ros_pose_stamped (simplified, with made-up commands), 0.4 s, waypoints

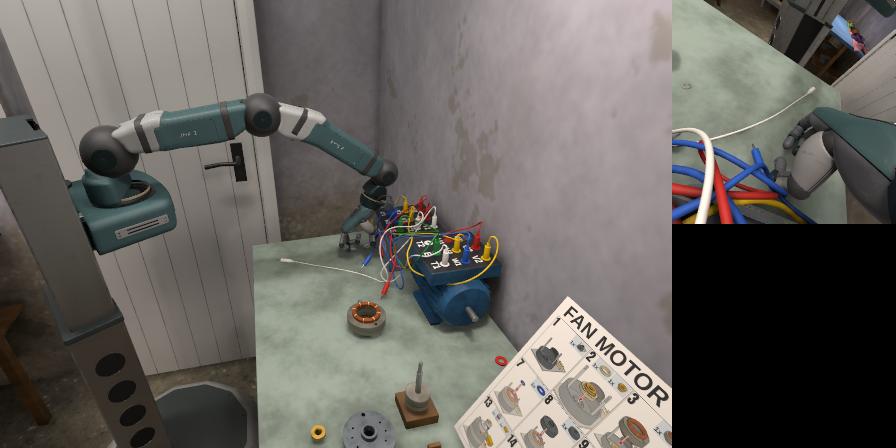R 557 -282 32, 9 -24 -97, -74 63 -22, 8, tips 18 31 106, 18 64 108, 7 43 74. Base. Camera -112 -967 657, 56 67 -49, 75 -66 -3
pose: {position: {x: 0.5572, y: -0.2821, z: 0.0316}, orientation: {x: 0.409, y: -0.904, z: 0.126, w: 0.009}}
gripper: {position: 0.0079}
thumb: {thumb_x: 0.0176, thumb_y: 0.0307, thumb_z: 0.1060}
index: {index_x: 0.0176, index_y: 0.0639, index_z: 0.1080}
middle: {middle_x: 0.0067, middle_y: 0.0432, middle_z: 0.0745}
base: {forward: 0.0000, left: 0.0000, turn_left: 0.000}

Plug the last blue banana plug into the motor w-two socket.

pose: {position: {x: 0.5414, y: -0.2984, z: 0.0323}, orientation: {x: 0.391, y: -0.912, z: 0.126, w: 0.013}}
gripper: {position: 0.0108}
thumb: {thumb_x: 0.0176, thumb_y: 0.0287, thumb_z: 0.1070}
index: {index_x: 0.0176, index_y: 0.0659, index_z: 0.1080}
middle: {middle_x: 0.0066, middle_y: 0.0433, middle_z: 0.0747}
